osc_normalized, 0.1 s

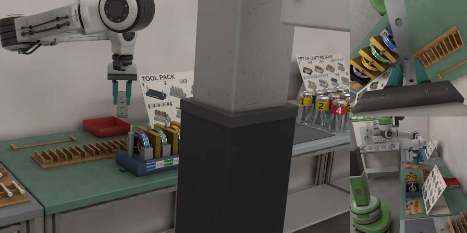R 630 -160 222, 0 0 -100, 48 88 0, 32. Base. Camera -713 606 584, 78 -57 -26, -58 -81 5

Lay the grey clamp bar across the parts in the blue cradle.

[-0.070, -0.100, 0.018, -0.001, -0.009, -0.194, 1.00, 0.000, 0.000, 0.000]
